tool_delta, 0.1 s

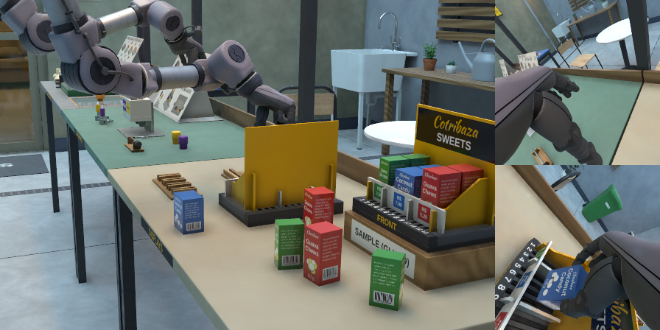R 78 309 1393, 12 95 -28, 95 -3 31, 35, tips 15 11 125, 23 78 126, 5 45 63, -12 42 56, -28 40 51. L -138 208 1820, 20 97 12, -25 17 -95, 96, tips 15 12 123, 26 -105 124, 5 -106 125, -16 -106 122, -40 -102 103. Base. Camera 460, 0 25 97, 100 -1 0

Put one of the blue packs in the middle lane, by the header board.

R500500498499497500485t502512499i499489499m500500500r500500501l500501500 L500500500500500500500 B500500500
